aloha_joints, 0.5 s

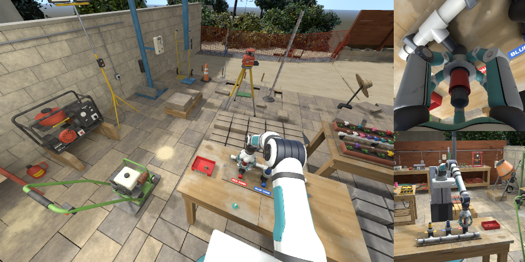R joints -12 66 70 0 44 -165, 696 135 86, 0 -1 -100, -100 4 0, 51, tips 0 -33 145, 32 -11 146, 20 27 146, -20 27 146, -32 -10 145. Torso joints 893. Base. Camera 20 220 981, 67 28 -69, 39 -92 0
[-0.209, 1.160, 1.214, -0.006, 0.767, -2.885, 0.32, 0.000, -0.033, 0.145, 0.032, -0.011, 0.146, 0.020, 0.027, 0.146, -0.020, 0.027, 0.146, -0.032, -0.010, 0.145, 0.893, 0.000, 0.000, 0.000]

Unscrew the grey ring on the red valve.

[-0.209, 1.159, 1.214, -0.006, 0.767, -2.884, 0.39, 0.000, -0.040, 0.146, 0.038, -0.013, 0.146, 0.025, 0.032, 0.146, -0.024, 0.033, 0.146, -0.038, -0.013, 0.146, 0.893, 0.000, 0.000, 0.000]
